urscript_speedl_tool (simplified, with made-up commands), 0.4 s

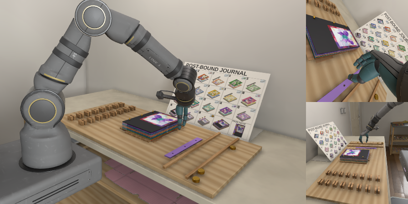R 116 331 870, -2 100 0, 27 0 96, 28, tips 13 19 105, 18 60 105, 3 60 106. Base. Camera 1254, 1 28 96, 100 -5 0

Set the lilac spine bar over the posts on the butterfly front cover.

speedl(in_tool([-0.018, -0.020, 0.016, 0.00, -0.01, -0.99]), a=5)
rq_move(164)
set_thumb([0.000, 0.000, 0.000])
set_index([0.000, 0.000, 0.000])
set_middle([0.000, 0.000, 0.000])
set_base([0.000, 0.000, 0.000])
